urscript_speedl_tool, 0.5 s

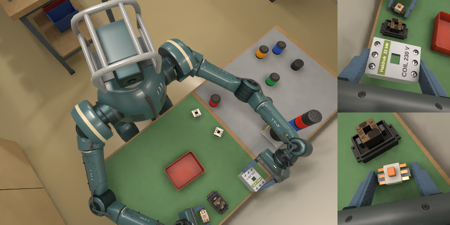R 133 989 -135, 67 70 23, 33 -1 -94, 59. L 315 864 16, -55 70 -46, -64 1 77, 76. Base. Camera 1006, -2 95 32, 100 2 0

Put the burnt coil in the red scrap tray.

speedl(in_tool([0.026, 0.001, -0.036, 0.01, 0.00, -0.01]), a=5) # right
rq_move(103) # right
speedl(in_tool([0.000, 0.000, 0.000, 0.00, 0.00, 0.00]), a=5) # left
rq_move(102) # left
set_base([0.000, 0.000, 0.000])
